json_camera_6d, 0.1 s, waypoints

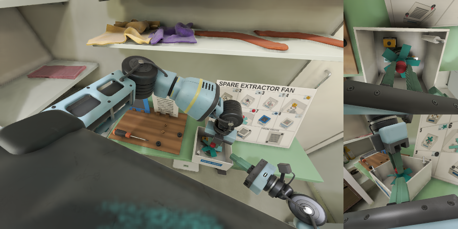R 255 177 472, -58 -41 70, 80 -44 40, 0. L 192 136 532, 0 67 75, 89 33 -30, 24. Base. Camera 1419, 0 -67 -74
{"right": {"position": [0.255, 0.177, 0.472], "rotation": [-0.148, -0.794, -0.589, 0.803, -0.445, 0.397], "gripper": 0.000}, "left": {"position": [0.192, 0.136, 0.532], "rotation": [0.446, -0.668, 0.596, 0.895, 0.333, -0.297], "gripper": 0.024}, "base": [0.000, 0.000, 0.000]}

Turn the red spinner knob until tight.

{"right": {"position": [0.256, 0.180, 0.475], "rotation": [-0.145, -0.806, -0.574, 0.798, -0.439, 0.414], "gripper": 0.000}, "left": {"position": [0.192, 0.136, 0.531], "rotation": [0.645, -0.572, 0.508, 0.765, 0.480, -0.431], "gripper": 0.014}, "base": [0.000, 0.000, 0.000]}
